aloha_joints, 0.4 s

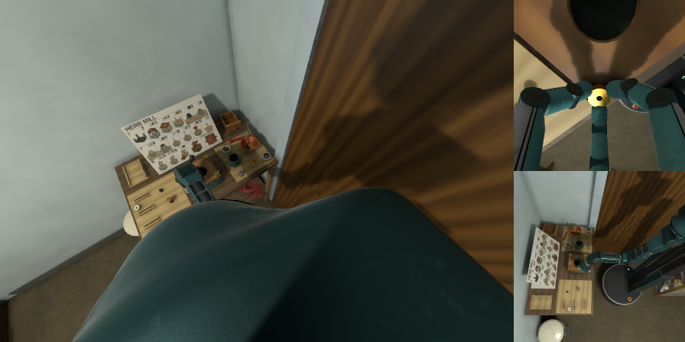R joints -4 12 86 11 -60 163, 518 50 909, 0 0 -100, -95 -33 0, 19, tips 0 -18 152, 15 9 152, -16 9 152. Torso joints 828. Base. Camera 84 -34 1702, 38 -25 -89, -55 -84 0
[-0.073, 0.215, 1.504, 0.192, -1.040, 2.841, 0.13, 0.000, -0.018, 0.152, 0.015, 0.009, 0.152, -0.016, 0.009, 0.152, 0.828, 0.000, 0.000, 0.000]

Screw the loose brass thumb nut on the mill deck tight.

[-0.032, 0.233, 1.487, 0.359, -1.109, 2.573, 0.17, 0.000, -0.021, 0.151, 0.018, 0.011, 0.151, -0.018, 0.011, 0.152, 0.828, 0.000, 0.000, 0.000]
